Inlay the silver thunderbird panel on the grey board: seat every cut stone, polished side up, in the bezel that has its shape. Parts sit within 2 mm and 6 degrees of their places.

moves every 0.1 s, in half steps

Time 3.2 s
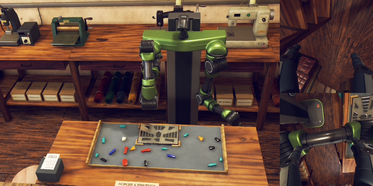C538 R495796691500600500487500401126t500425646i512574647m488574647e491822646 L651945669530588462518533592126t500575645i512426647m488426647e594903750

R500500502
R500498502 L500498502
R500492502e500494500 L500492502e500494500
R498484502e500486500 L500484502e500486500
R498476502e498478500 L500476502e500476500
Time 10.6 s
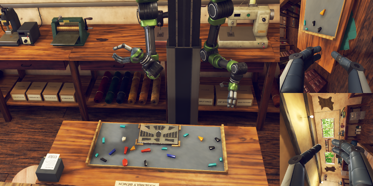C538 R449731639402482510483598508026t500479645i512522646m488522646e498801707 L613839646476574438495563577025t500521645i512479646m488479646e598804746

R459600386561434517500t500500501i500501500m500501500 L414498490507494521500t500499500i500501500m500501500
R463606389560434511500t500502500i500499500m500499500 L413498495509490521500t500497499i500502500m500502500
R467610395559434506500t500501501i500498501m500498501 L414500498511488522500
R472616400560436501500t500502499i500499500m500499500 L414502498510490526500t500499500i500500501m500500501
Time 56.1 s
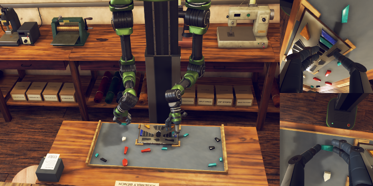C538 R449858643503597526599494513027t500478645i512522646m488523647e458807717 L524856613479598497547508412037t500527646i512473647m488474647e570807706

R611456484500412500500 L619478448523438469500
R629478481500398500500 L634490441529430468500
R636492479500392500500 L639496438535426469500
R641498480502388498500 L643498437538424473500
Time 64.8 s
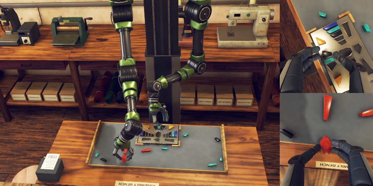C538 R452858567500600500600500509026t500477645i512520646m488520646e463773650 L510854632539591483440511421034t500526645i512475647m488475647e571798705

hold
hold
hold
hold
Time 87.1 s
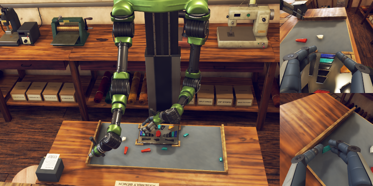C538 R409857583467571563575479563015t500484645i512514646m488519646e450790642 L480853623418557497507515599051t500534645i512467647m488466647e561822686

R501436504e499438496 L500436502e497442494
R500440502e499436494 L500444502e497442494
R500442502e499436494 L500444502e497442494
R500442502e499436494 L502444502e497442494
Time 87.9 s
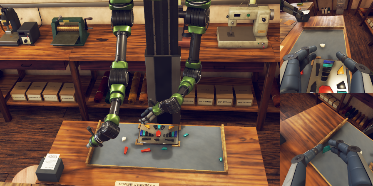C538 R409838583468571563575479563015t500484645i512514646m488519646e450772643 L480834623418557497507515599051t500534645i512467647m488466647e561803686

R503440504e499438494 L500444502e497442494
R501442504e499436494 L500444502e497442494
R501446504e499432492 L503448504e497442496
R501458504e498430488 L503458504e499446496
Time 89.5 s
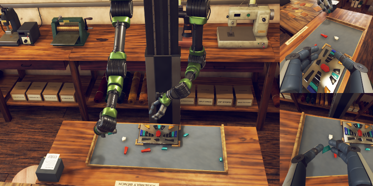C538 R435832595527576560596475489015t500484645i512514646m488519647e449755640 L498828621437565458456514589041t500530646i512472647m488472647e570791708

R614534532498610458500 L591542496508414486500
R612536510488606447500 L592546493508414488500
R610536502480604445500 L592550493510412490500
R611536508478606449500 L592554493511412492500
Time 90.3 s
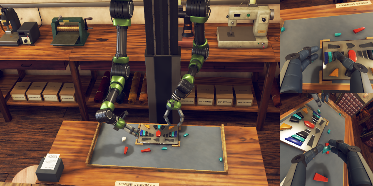C538 R472845604580556478513448416015t500484645i512514646m488519647e449784679 L529847617501577436402514516041t500530646i512472647m488472647e579787728

R609546598553606502500 L587558488514416499500
R609550582554602504500 L583552487513420502500
R597548566547592504500 L567550488509434502500
R580544550537576503500 L551548491506450501500
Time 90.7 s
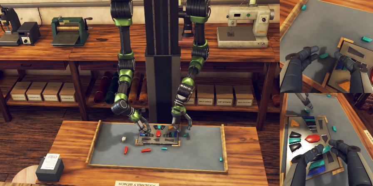C538 R489854616560567456465472410015t500484645i512514646m488519647e458791706 L542856615525581447404514475041t500530646i512472647m488472647e579788726

R551530533523550502500 L530536497504470501500
R526516520512528500500
hold
hold
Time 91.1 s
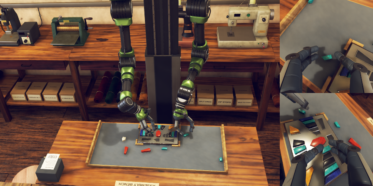C538 R493857619551571452451479416015t500484645i512514646m488519647e459791714 L545859615529582451407514467041t500530646i512472647m488472647e578788725

hold
hold
R500508498498498500500 L503512504
R499518496 L503524506
R499526496498498500500t500501500m500495499 L503534506
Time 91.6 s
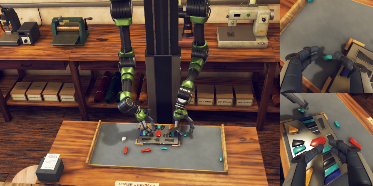C538 R493857619552571452451479416015t500484645i512514646m488519647e459791714 L545860615530582451407514466041t500530646i512472647m488472647e578788725

R500528500m500496499 L501536506500500498500t500496500i500504500m500504500
R500522502m500499500 L501530504t500495500i500505500m500505500
R500516502t500500499i500501500m500501500 L501520504t500495500i500505500m500505500
Rt500498500i500503500m500503500 L500510502t500495500i500505500m500505500
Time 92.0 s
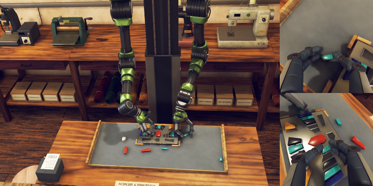C538 R493862618552571452451478415016t500483645i512514646m488519647e459791712 L545866615530582451407514466032t500525645i512476647m488476647e577789723

Rt500497500i500504500m500504500 Lt500497499i500502499m500502499
Rt500497500 Lt500497499i500502499m500502499
Rt500497500i500503500m500501500 Lt500496499i500502499m500503499
Ri500503501m500499500
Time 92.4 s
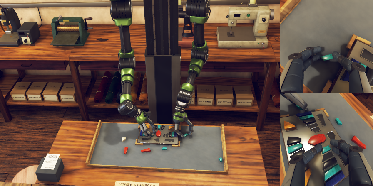C538 R493862618552571452451478415023t500480645i512518646m488522647e459791712 L545866615530582451407514466029t500524645i512479646m488477646e577789723

Rt500498500 Lt500497500i500501500
hold
Rm500499500
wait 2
R504498501
hold
Rt500498501
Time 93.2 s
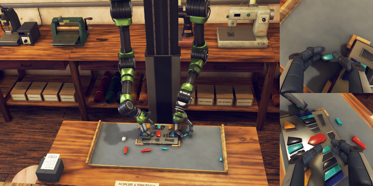C538 R493862618552571452451478415024t500479645i512520647m488521647e459791712 L545866615530582451407514466028t500524645i512480646m488477646e577789723

Rt500498501
R502500502
hold
Rt500497501
R502494502 L503492504
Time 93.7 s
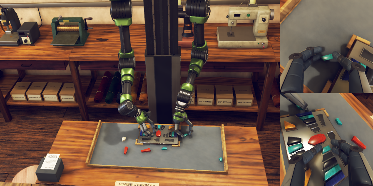C538 R493862618552571452451478415024t500479645i512520647m488521647e459791712 L545866615530582451407514466028t500524645i512480646m488477646e577789723

R502482502 L503470504502502500500
R502470500 L499442494503518493500
R500460498498498498500 L491418483508546486500
R491456496495496497500t500491500i500508500m500508500 L485420484511576480500
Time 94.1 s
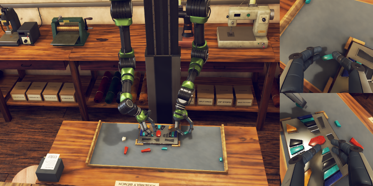C538 R493859618552571452452478415026t500477646i512520647m488521647e459791713 L545859614528582450405517475028t500523645i512480646m488477646e577789724

R477452494495494495500t500493499 L481440497515598481500
R458460495495492493500i500507500 L479466510516612485500
R439474499497490494500 L479482516513618492500
R425490502497488494500 L478492514508620497500
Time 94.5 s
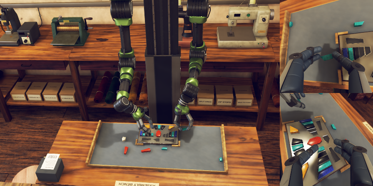C538 R488852617556568453454478414041t500470645i512528647m488528647e458791712 L541852614506584447409527532028t500523645i512480646m488477646e573789722

R414500497497486494500 L480498512502620502500
R412504496497484492500 L483500507497622505500
R410506496495484493500 L485502507493620505500
R409508494490486492500 L487502504489620506500
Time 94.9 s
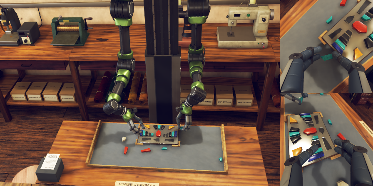C538 R474852616563564456461477411041t500470645i512528647m488529647e456791705 L538852616471584454449527581028t500523645i512480646m488477646e569791713

R409508492486488490500 L486500503485620505500
R412508488484488489500 L486500499480618504500
R414510483482486489500 L482498493476618500500
R418514483486486490500 L479498488475618496500
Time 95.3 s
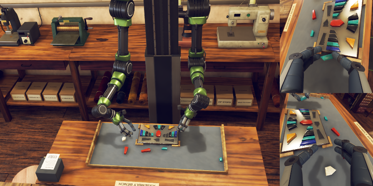C538 R460854614570556456466472410041t500470645i512528647m488529647e450789697 L535852616444579474508536593028t500523645i512480646m488477646e568791699

R426520483495486493500 L476498482475618494500
R440524493504486497500 L476500482478618490500
R456528506510488498500 L477500488483618487500
R474524513510492500500 L481502495490618481500
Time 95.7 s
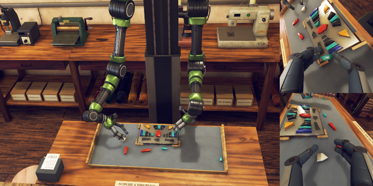C538 R449858612575553461472472408041t500470645i512528647m488529647e442785685 L531852613440580503563545563028t500523645i512480646m488477646e566790685

R488516512 L483502505500616476500
L484502511505616473500
L484502515509616470500
L482502515509616470500
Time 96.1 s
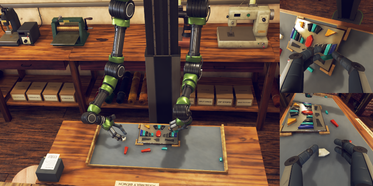C538 R447860614576554464473475407041t500470645i512528647m488529647e440784683 L528853615465587536594533510028t500523645i512480646m488477646e559786674

L480502514505616473500
L477504510504618475500
L477504506502618479500
L474504505501618484500
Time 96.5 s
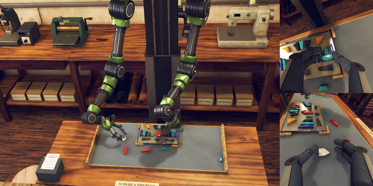C538 R447860614576554464473475407041t500470645i512528647m488529647e440784683 L526854617507587548584520450028t500523645i512480646m488477646e550784672

L474504501499618486500
L474504501500620488500
L473504499500620490500
L473504499498620490500
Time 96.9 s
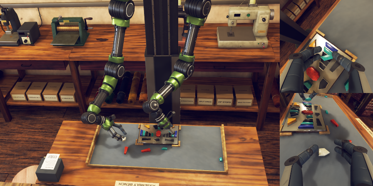C538 R447860614576554464473475407041t500470645i512528647m488529647e440784683 L522855616542585531536516408028t500523645i512480646m488477646e548786679

L474508501496618491500
L477510506496610491500
L481514510494598491500
L488512510497574494500
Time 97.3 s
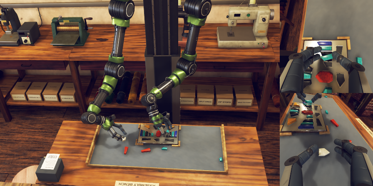C538 R447860614576554464473475407041t500470645i512528647m488529647e440784683 L518856616556583498476514404028t500523645i512480646m488477646e554789690

L493508507497544496500
L499504504
hold
hold
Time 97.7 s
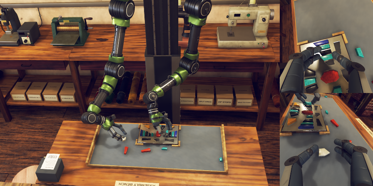C538 R447860614576554464473475407041t500470645i512528647m488529647e440784683 L517858616556581486458514410028t500523645i512480646m488477646e557790694

hold
hold
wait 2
L505498503
hold
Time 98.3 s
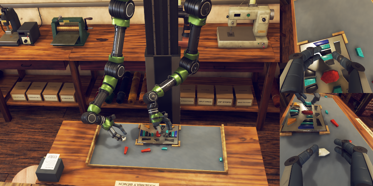C538 R447860614576554464473475407041t500470645i512528647m488529647e440784683 L517858616556582486458514410028t500523645i512480646m488477646e558790694

hold
hold
L500508500500502502500
L500516500
